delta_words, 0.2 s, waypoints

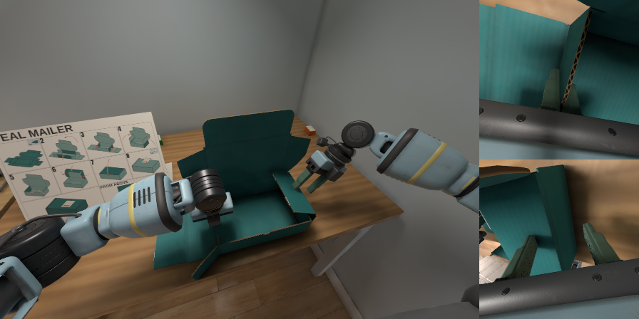R 203 431 349, -51 85 -14, 81 53 24, 65. L -82 508 288, -6 97 22, 96 0 27, 2. Base. Head -8 42. Camera 1325, 0 67 74, 100 0 0

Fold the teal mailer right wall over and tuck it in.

R left 24 up 3 near 5 close 6 L left 2 down 16 away 1 tipnear 1 close 2 B500500500 E499500
